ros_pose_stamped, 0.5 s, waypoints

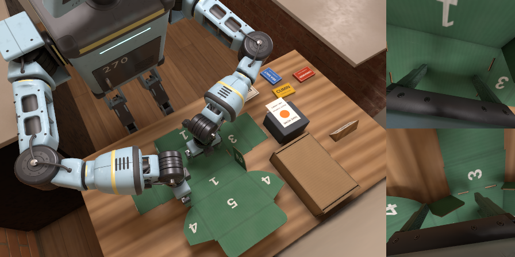R 534 -98 844, 2 0 -100, -99 10 -2, 110. L 466 54 795, 0 0 -100, 10 99 0, 109. Base. Camera 765 -144 1668, -42 23 -88, 57 82 -6
right_pose: {position: {x: 0.5337, y: -0.0979, z: 0.8445}, orientation: {x: -0.670, y: 0.742, z: -0.005, w: 0.007}}
right_gripper: {position: 0.1100}
left_pose: {position: {x: 0.4659, y: 0.0540, z: 0.7948}, orientation: {x: 0.050, y: 0.999, z: 0.000, w: 0.000}}
left_gripper: {position: 0.1090}
base: {forward: 0.0000, left: 0.0000, turn_left: 0.000}

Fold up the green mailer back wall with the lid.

right_pose: {position: {x: 0.4755, y: -0.0923, z: 0.8798}, orientation: {x: -0.670, y: 0.738, z: 0.064, w: -0.058}}
right_gripper: {position: 0.1095}
left_pose: {position: {x: 0.4649, y: 0.0561, z: 0.7788}, orientation: {x: 0.048, y: 0.999, z: 0.009, w: -0.001}}
left_gripper: {position: 0.1098}
base: {forward: 0.0000, left: 0.0001, turn_left: 0.000}
